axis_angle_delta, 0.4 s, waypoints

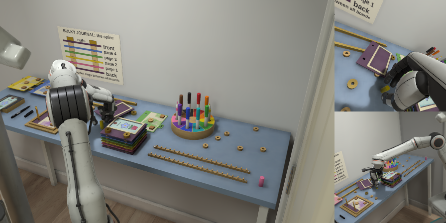R 404 535 49, -1 0 -100, 100 -8 -1, 25, tips 22 42 176, 34 87 178, 9 89 178, -14 57 94, -31 56 84. Base. Camera -168 -559 811, 56 65 -52, 75 -66 0

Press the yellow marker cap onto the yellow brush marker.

position: 0.0 0.0 -1.2; rotation: 0.92 -0.37 -0.12 0.2; gripper: 1.3; thumb: 0.0 0.5 0.0; index: 0.0 -0.9 0.0; middle: 0.0 -0.6 0.0; ring: 0.0 0.0 0.0; little: 0.1 0.0 -0.1
